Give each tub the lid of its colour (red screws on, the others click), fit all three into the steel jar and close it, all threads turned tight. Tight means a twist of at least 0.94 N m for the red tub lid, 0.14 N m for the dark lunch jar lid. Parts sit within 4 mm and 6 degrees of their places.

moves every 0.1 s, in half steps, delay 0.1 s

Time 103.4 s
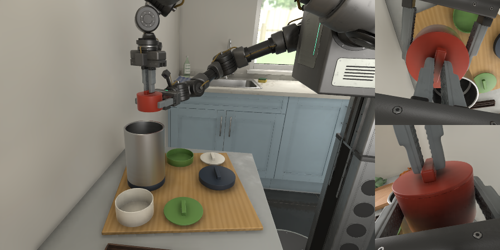C521 R469553430452500412412499548084e548526528 L471544434500600500585500448011e515455392

L502500499500550500500
L502498499500542500500
L502498500500532500500e500500500
L504498501500524500500
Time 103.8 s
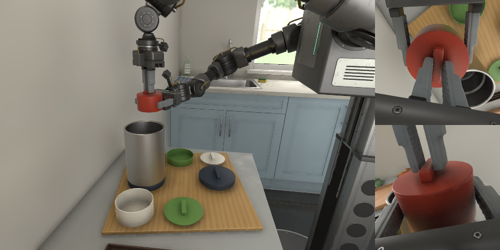C521 R469553430451500413413499549084e548526528 L470544434500600500569500427014e516454392

L504500499500522500500
L504498499498522500500
R500500500500500500500 L500498500500496500500
hold
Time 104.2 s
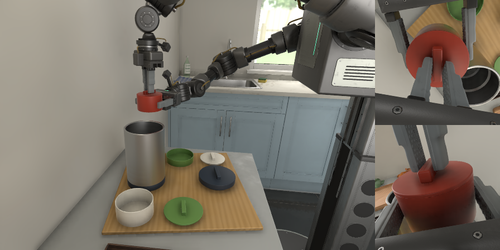C521 R469553430450500413413499550084e548527528 L470544434500600500561500421016e516454392

hold
hold
hold
L502498500500496500500
L502498500500488500500
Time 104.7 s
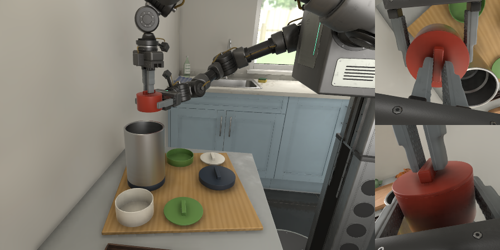C521 R469553430449500414414499551084e548527528 L470544434500600500566500425014e516454392

L502498500500484500500
R502500500500496500526 L502498499500486500500
L500498498500492500500
hold
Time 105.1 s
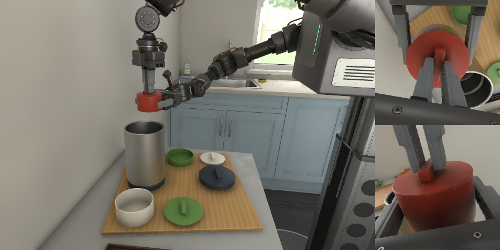C521 R469553430449500414414499551084e548527528 L470544434500600500574500433012e515455391

R502498499
L502500500
hold
R503498503 L501500496
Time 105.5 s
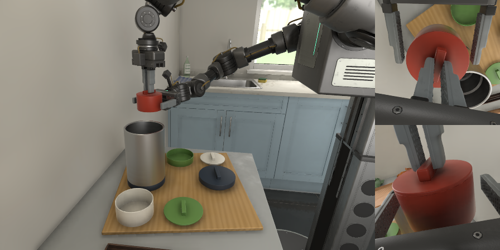C521 R469553430450500413413499550110e548527528 L470544434500600500575500433011e515455391

R513498522 L501498478
R526500547 L501498451
R540500573 L503498418500498500500
R550500586 L504498396
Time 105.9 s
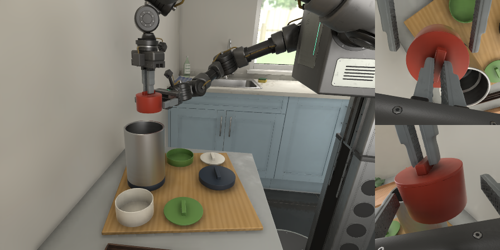C521 R471553435450500413413499550110e550526533 L470544429500600500575500433011e515454387

R550498594 L505498384
R547498595 L503498390
R543498598 L502498414499498498500e503508427
R538500601 L502498441
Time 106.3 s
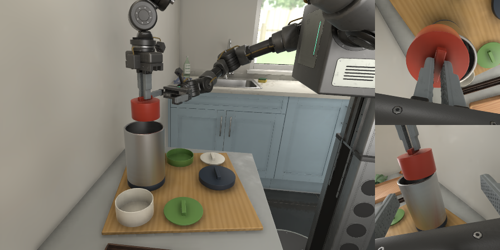C521 R481552452450500413413499550110e558524551 L471543408499600500575501434011e516451368

R533500602 L501500471
R532500598e549480563
R528498581e540482548
R519498558e529486534
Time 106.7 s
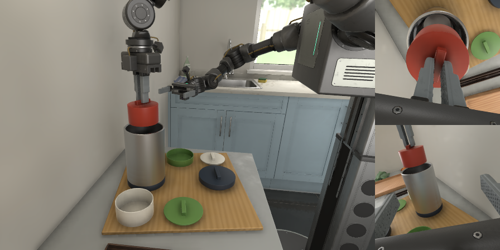C521 R488552472450500413413499550110e568521565 L471544400501600500576499435011e516453361

R510498529
L500500498
hold
hold
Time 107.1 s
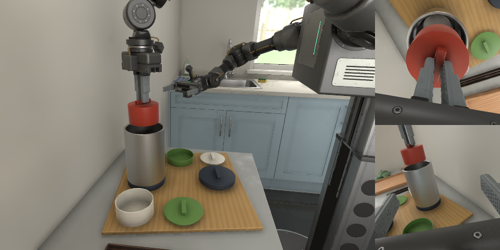C521 R490552480451500413413499549110e572519570 L471544400501600500576499435011e516453361

hold
L501524502501500502500
L501552502
L502582500
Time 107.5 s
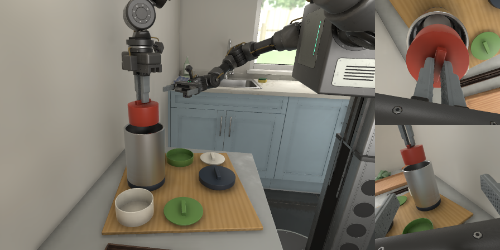C521 R490552480451500413413499549110e572519570 L471545400500600500576500435011e515453361

L498596500
L498602500
L500596500
L502578500
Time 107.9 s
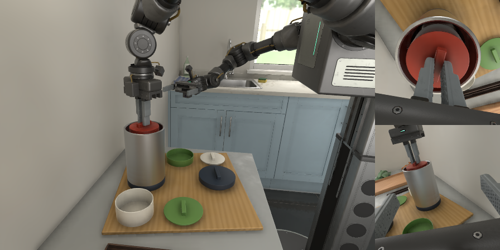C521 R490552480451500413413499549110e572519570 L471563400500600500576500435011e512465361

L500560498
L500548500
L500544500
L500540500
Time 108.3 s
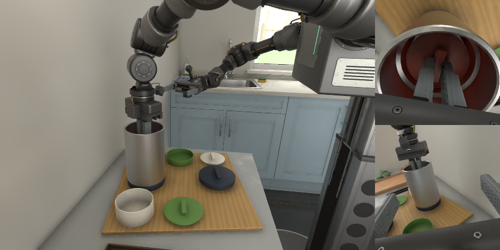C521 R490552480451500413413499549110e572519570 L471576400500600500576500435011e509474363

L500534500
L502522500
hold
hold
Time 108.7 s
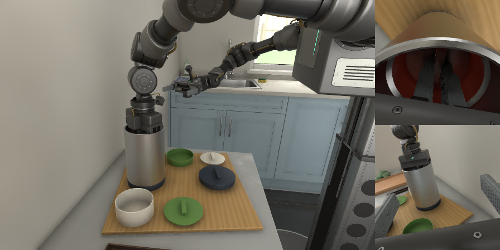C521 R490552480451500413413499549110e572519570 L471583400500600500576500435011e509479364

hold
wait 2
L498498500
hold
hold
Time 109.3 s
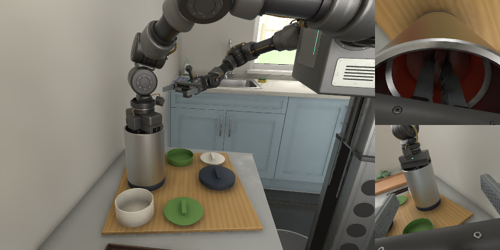C521 R490552480451500413413499549110e572519570 L471583400500600500576501435011e509479364

hold
L500500502500500500511
hold
hold
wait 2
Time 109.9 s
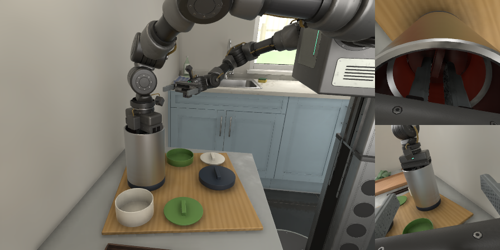C521 R490552480451500413413499549110e572519570 L471583401500600500576501435022e509479364

hold
L502486499
L502462499
L500428500
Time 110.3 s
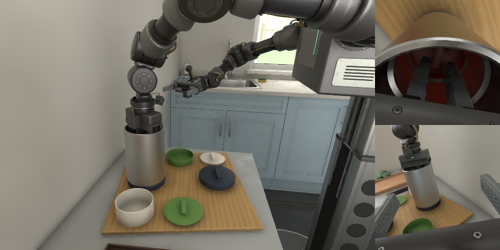C521 R490552480451500413413499549110e572519570 L471582401500600500576501435022e509478364

L500400500
L507392504500496500500
L519404508500488500500
L540434524500482500500
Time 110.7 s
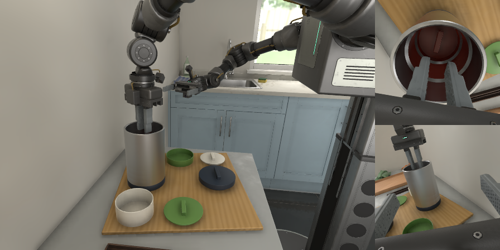C521 R490552480451500413413499549110e572519570 L472563401499600501577501436022e511467361

L564468542500476500500
L587500558500472498508
L598522564499470498500e494506523
L601540567499468498500e489518537
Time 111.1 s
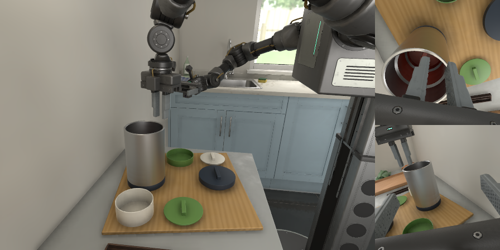C521 R490552480451500413413499549110e572519570 L485558410499600501586501450029e513461360

L601548569500466500500
L597556566502466500500
L598560564502468500500
L594566561500468498500
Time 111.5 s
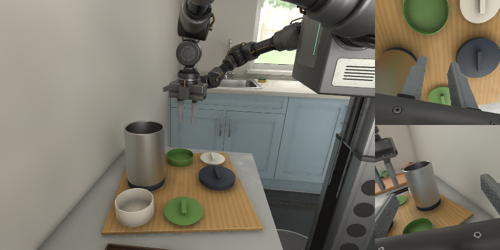C521 R490552480451500413413499549110e572519570 L505568423499600500596501471030e510466368

L591568560500468498500
L581576556500468500500
L573586548500468500500
L552582533500472500500
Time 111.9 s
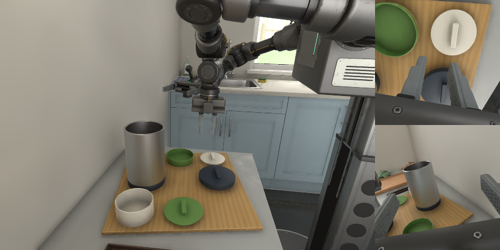C521 R490552480451500413413499549110e572519570 L523582435499600500600501492030e508479383

L528566519502480500500e504556536
L511542507502488500500
hold
hold
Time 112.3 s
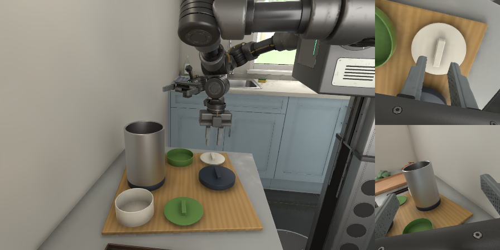C521 R490552480451500413413499549110e572519570 L528594438499600500600501505030e509490391

L500498500
hold
L500504500
L500520500500498500500
L502540499
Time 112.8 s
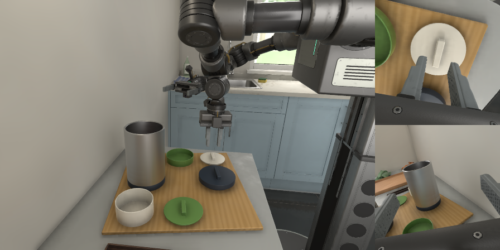C521 R490552480451500413413499549110e572519570 L528594438499600500600501505030e509491391

L502546499500498498500
L502542500
L500534500500498500500
L502528500
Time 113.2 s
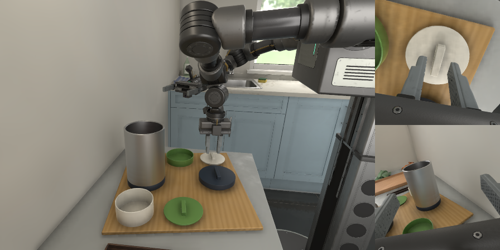C521 R490552480451500413413499549110e572519570 L528602438500600500600500506030e509498391

L500518500
hold
hold
L500498498500500500470
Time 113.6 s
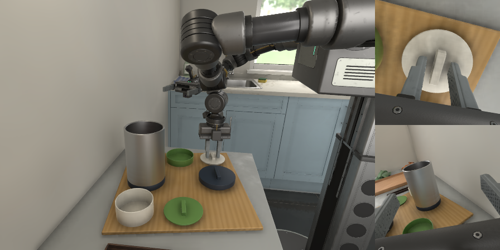C521 R490552480451500413413499549110e572519570 L529606438500600500600500507030e510501392

hold
hold
hold
hold
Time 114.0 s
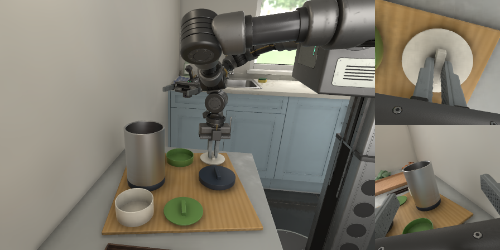C521 R490552480451500413413499549110e572519570 L529606438500600500600500507011e510501392

hold
L499482498
L496462491500498500500
L482452465500494500500
L468456435500490500500
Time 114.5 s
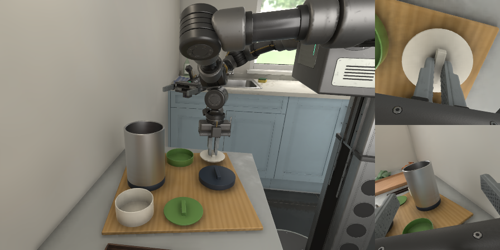C521 R490552480451500413413499549110e572519570 L528601437500600500600500508011e509498391

L452462407500488500500
L443468392500486500500e496458386
L441472385500484500500
L441474383500484500500
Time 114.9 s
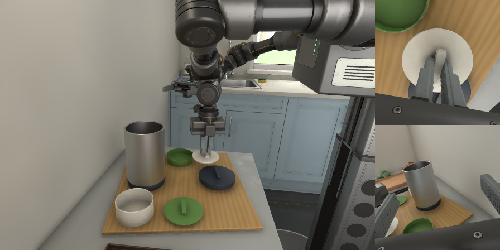C521 R490552480451500413413499549110e572519570 L518594418500600500599500516011e507491372

L441474383498484500500
L439474385498486500500
L434474386500486500500e536490391
L431474391500484500500e537496404
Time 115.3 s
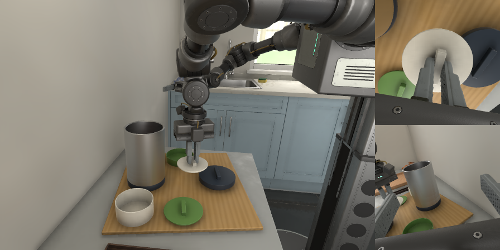C521 R490552480451500413413499549110e572519570 L506589396500600500596500526011e511485348

L421474399500484500500e532488425
L410472409500484500500e524482452
L399478421500484500500
L395484432498486501500
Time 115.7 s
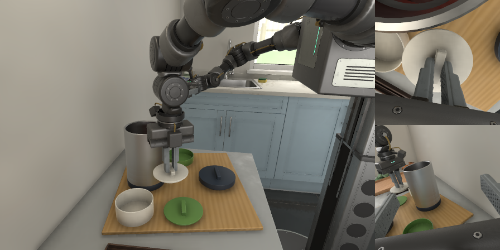C521 R490552480451500413413499549110e572519570 L490584376500600501593499537011e518482332

L404502445498488501500
L422526455498488501500
L451544474500490500500
L474546488500494502500
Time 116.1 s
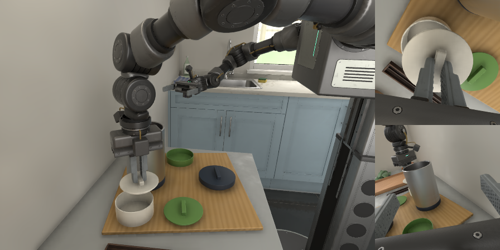C521 R490552480451500413413499549110e572519570 L472586365500600500589500545011e517484335

L492530498
L500512500
L501500502500498500500
hold
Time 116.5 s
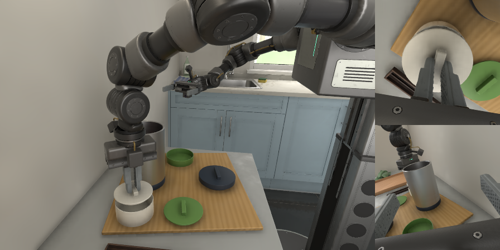C521 R490552480451500413413499549110e572519570 L470591364500600500588500547011e515489337

hold
L500514500
L502528500
L502536500
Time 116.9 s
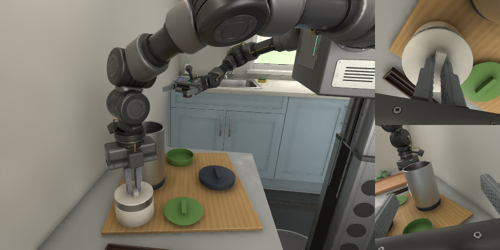C521 R490552480451500413413499549110e572519570 L470592364500600500588500547011e515489337

L502532500
L500530500
L502530500
L502530500
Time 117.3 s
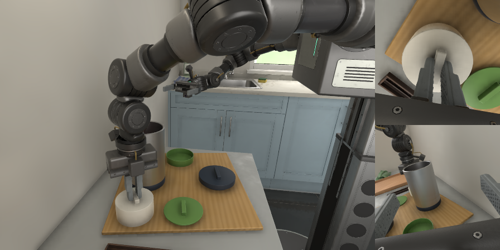C521 R491552480451500413413499549110e572519570 L470597364500600500588500547011e515493338

hold
hold
L502506499
L502480499
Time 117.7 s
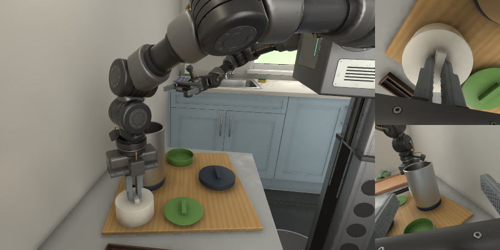C521 R491552480451500413413499549110e572519570 L470597364499600500588501548011e515493339

L502438500
L500394502
L503374503e512418482
L503372503
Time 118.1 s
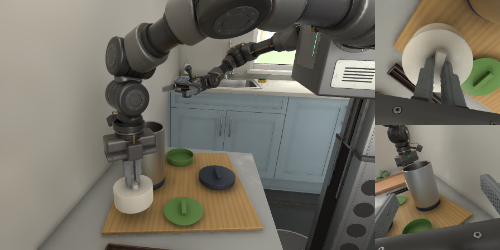C521 R490552480451500413413499549110e572519570 L470583364500600500588500547011e516486336

L499376506
L495380513500498498500
L492384525
L493390539
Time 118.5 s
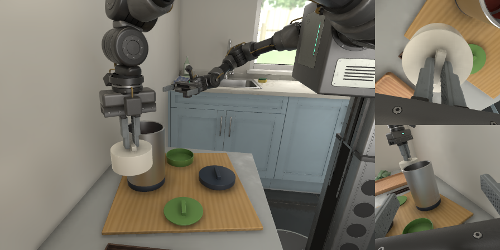C521 R490552480451500413413499549110e572519570 L470559366500600500588500548011e519471334

L491412557e494444550
L487442571e489452565
L485474591500498500500e482470578
L490492604e476490583
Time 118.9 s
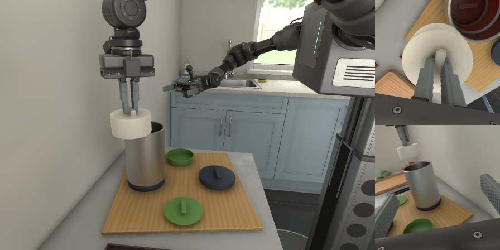C521 R490552480451500413413499549110e572519570 L468543378500600500588500548011e518460343

L506502604e482498568
L524504592
L528512566
L522518538
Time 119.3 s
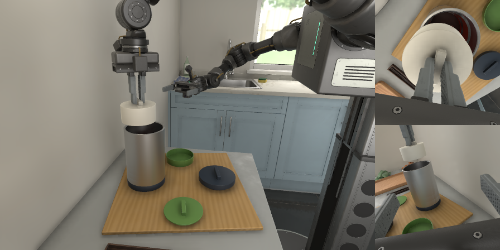C521 R490552480451500413413499549110e572519570 L470543398500600500587500549011e515458357

L511516515
hold
hold
hold
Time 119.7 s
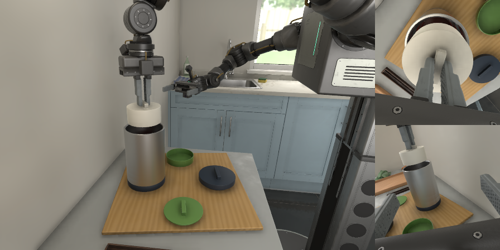C521 R490552480451500413413499549110e572519570 L472546401500600500587500549011e514460358

hold
L500522498
L499546498498498501500
L499568498
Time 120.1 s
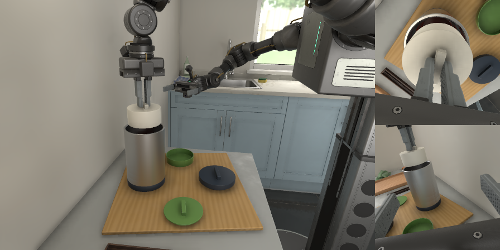C521 R490552480451500413413499549110e572519570 L472549401500600500587500549011e513460358

L500570500
L502566500
L500558500
L500554500
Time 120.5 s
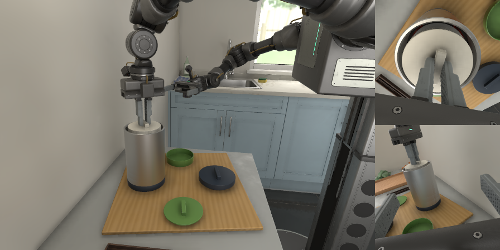C521 R490552480451500413413499549110e572519570 L472562401500600499587501550011e511469359

L500554500
L500550500
L500548500
L500538498
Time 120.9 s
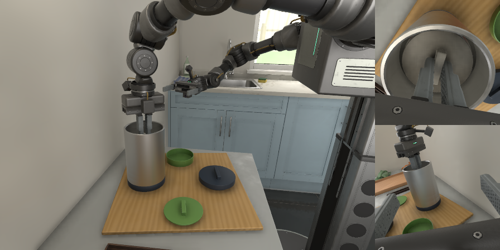C521 R490552480451500413413499549110e572519570 L471573401500600499587501550011e510476360

L502530499
L500516500
hold
hold
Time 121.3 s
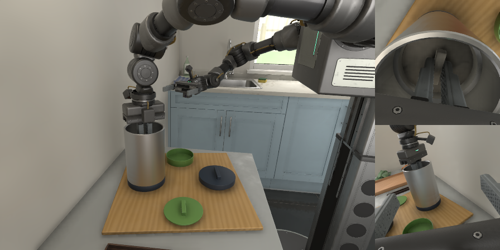C521 R490552480451500413413499549110e572519570 L471578401500600499587501550011e509480360

hold
L500500498500500500511
hold
hold
hold
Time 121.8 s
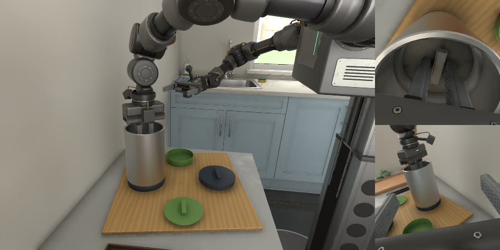C521 R490552480451500413413499549110e572519570 L471578400499600499587501550022e509480360

L500486500
L501460502
L500430500500502500500
L500404498500504500500
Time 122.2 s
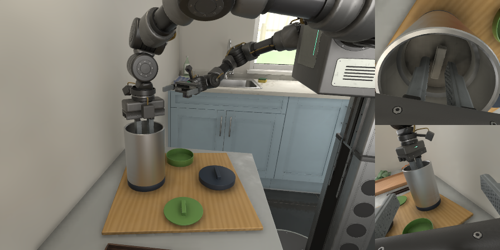C521 R490552480451500413413499549110e572519570 L471573401500600499587501550022e509478360

L501402486500508500508
L501424467500510500500
L506462442500512498500e519466455
L510498416500514498500
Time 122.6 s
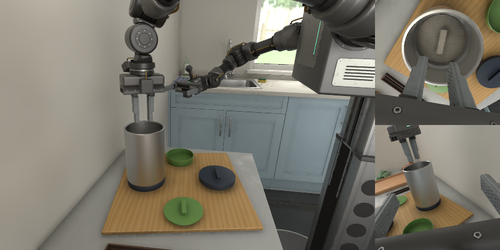C521 R490552480451500413413499549110e572519570 L472556396499600499589501545030e512467356

L530524406500516498500
L560538409500518500500
L587544420500520500500
L600548431500520500500
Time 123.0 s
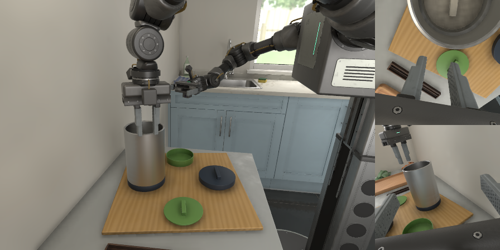C521 R490552480451500413413499549110e572519570 L480561379500600500594500534030e517467340

L597560447500518500500
L584582458500518500500e528560435
L563600468499520498500e514580456
L540610477499520498500e506590473
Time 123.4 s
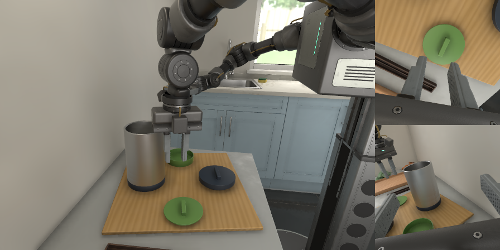C521 R491552480451500413413499549110e572519570 L498575368499600500598501521030e524474323

L521600489500516500500e498572491
L509576496500510500500e493548503
L502544499500506500500e494522509
L502520500e499512504
